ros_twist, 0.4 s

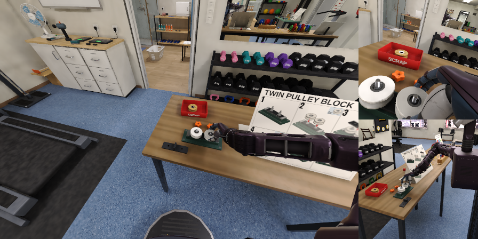R 484 -127 56, 19 44 -88, 97 -23 9, 47, tips 13 8 105, 20 69 105, 6 66 105, -8 36 47, -18 35 43. Base. Camera 131 3 525, 68 5 -73, 7 -100 0

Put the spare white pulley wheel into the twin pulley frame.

twist: {linear: {x: 0.000, y: 0.000, z: -0.007}, angular: {x: 0.00, y: 0.00, z: 0.00}}
gripper: {position: 0.046}
thumb: {thumb_x: -0.001, thumb_y: -0.044, thumb_z: 0.003}
index: {index_x: 0.001, index_y: 0.019, index_z: 0.002}
middle: {middle_x: 0.002, middle_y: 0.025, middle_z: 0.005}
ring: {ring_x: 0.000, ring_y: 0.000, ring_z: 0.000}
little: {little_x: 0.000, little_y: 0.000, little_z: 0.000}
cmd_vel: {linear: {x: 0.000, y: 0.000}, angular: {z: 0.000}}
